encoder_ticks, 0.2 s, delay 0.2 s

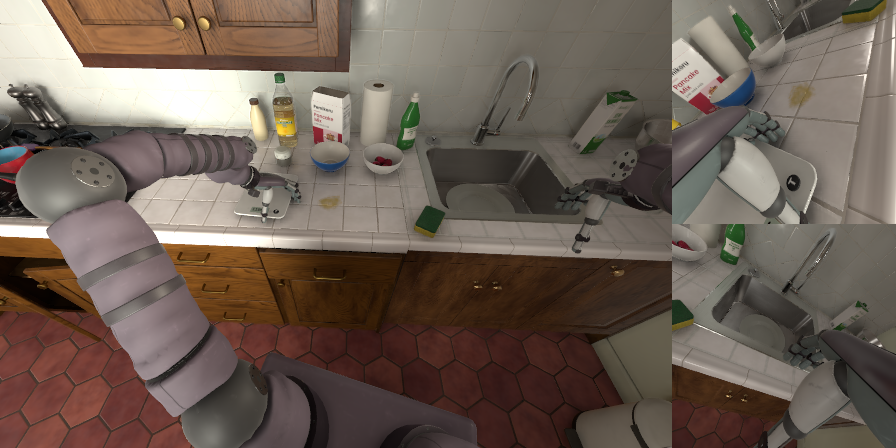R joints -26 5 -32 106 -19 32 1, 579 -364 188, 0 0 -100, 100 0 0, 114, tips 15 -24 137, 21 109 141, 4 109 141, -13 110 136, -28 111 118. L joints 48 26 35 99 1 32 -54, 586 372 14, -2 -11 -99, -87 49 -4, 114, tips 12 24 137, 21 -109 141, 4 -110 140, -11 -112 135, -28 -111 118. Torso joints 511. Camera 48 22 643, 63 19 -75, 29 -96 0
1757,2104,1687,3252,1829,2411,2059,114,15,-24,137,21,109,141,4,109,141,-13,110,136,-28,111,118,2591,2342,2442,3172,2062,2410,1438,114,12,24,137,21,-109,141,4,-110,140,-11,-112,135,-28,-111,118,511

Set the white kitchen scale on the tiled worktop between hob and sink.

1757,2104,1687,3252,1828,2411,2060,114,15,-24,137,21,109,141,4,109,141,-13,110,136,-28,111,118,2691,2397,2457,3015,2069,2547,1341,114,14,21,138,21,-109,141,4,-109,141,-15,-102,138,-28,-111,118,511
